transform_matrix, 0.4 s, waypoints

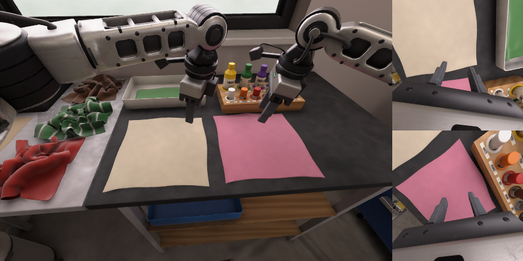R 448 -247 86, 11 14 -98, 91 -41 4, 50. L 472 -53 87, 11 11 -99, 89 -46 5, 50. Base. Head -8 45. Camera 121 -11 367, 70 -10 -71, -14 -99 0
right matrix: 0.401 0.909 0.112 0.448 0.899 -0.414 0.145 -0.247 0.178 0.042 -0.983 0.086; gripper: 0.050
left matrix: 0.446 0.888 0.109 0.472 0.883 -0.457 0.108 -0.053 0.146 0.048 -0.988 0.087; gripper: 0.050
base: 0.000 0.000 0.000
head: -0.138 0.786

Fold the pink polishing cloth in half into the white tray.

right matrix: 0.105 0.994 0.007 0.403 0.994 -0.105 0.040 -0.343 0.041 0.003 -0.999 0.046
left matrix: 0.106 0.994 -0.007 0.424 0.994 -0.106 -0.014 -0.143 -0.014 -0.006 -1.000 0.049
